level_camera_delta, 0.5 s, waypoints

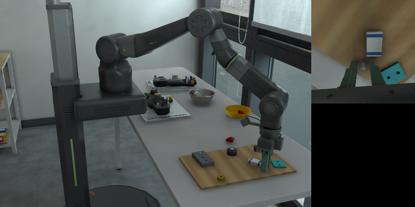R 374 610 1000, 0 100 0, 52 0 85, 24. Base. Camera 637, 0 35 94, 100 0 0

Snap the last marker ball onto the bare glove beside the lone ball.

R500501500500499500476 B500500500
